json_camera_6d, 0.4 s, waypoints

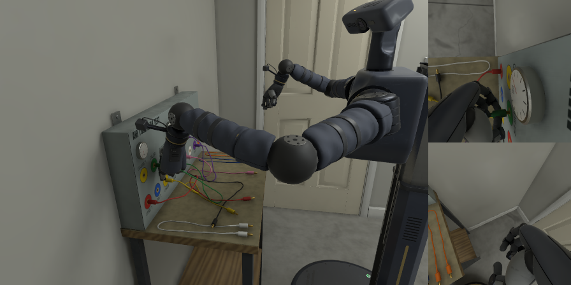R 277 -168 1323, -10 98 -17, -38 12 92, 11, tips 17 28 106, 17 66 108, 6 43 74, -10 40 66, -22 39 60. L -171 74 825, -43 21 88, -9 -98 19, 0, tips 13 -37 106, 19 -58 108, 6 -45 63, -10 -43 55, -22 -42 51. Base. Camera 1369, -5 -94 -35
{"right": {"position": [0.277, -0.168, 1.323], "rotation": [-0.920, -0.157, -0.359, -0.379, 0.121, 0.918], "gripper": 0.011, "thumb": [0.017, 0.028, 0.106], "index": [0.017, 0.066, 0.108], "middle": [0.006, 0.043, 0.074], "ring": [-0.010, 0.040, 0.066], "little": [-0.022, 0.039, 0.060]}, "left": {"position": [-0.171, 0.074, 0.825], "rotation": [-0.899, -0.003, -0.438, -0.089, -0.978, 0.189], "gripper": 0.000, "thumb": [0.013, -0.037, 0.106], "index": [0.019, -0.058, 0.108], "middle": [0.006, -0.045, 0.063], "ring": [-0.010, -0.043, 0.055], "little": [-0.022, -0.042, 0.051]}, "base": [0.000, 0.000, 0.000]}

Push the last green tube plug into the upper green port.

{"right": {"position": [0.276, -0.167, 1.323], "rotation": [-0.920, -0.157, -0.359, -0.378, 0.121, 0.918], "gripper": 0.011, "thumb": [0.017, 0.029, 0.107], "index": [0.017, 0.065, 0.108], "middle": [0.006, 0.043, 0.074], "ring": [-0.010, 0.040, 0.066], "little": [-0.021, 0.039, 0.060]}, "left": {"position": [-0.186, 0.067, 0.827], "rotation": [-0.897, 0.003, -0.441, -0.095, -0.978, 0.188], "gripper": 0.000, "thumb": [0.021, -0.063, 0.085], "index": [0.025, -0.031, 0.087], "middle": [0.006, -0.045, 0.063], "ring": [-0.010, -0.043, 0.055], "little": [-0.022, -0.042, 0.051]}, "base": [0.000, 0.000, 0.001]}
